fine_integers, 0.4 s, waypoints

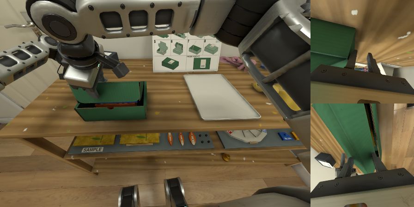R 415 132 939, 40 20 -90, -91 20 -36, 54. L 570 173 857, -8 -66 -74, 99 -11 0, 30. Base. Head -8 46. Camera 119 -12 1143, 69 -10 -72, -15 -99 0
41547,13165,93911,-17429,20516,-1479,5385,56978,17285,85714,19092,17034,-7341,3012,0,0,0,-1480,8038

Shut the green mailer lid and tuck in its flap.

41131,13222,91580,-17274,20305,-1848,5320,57018,17273,85721,19094,17035,-7345,3012,5,-1,1,-1482,8039
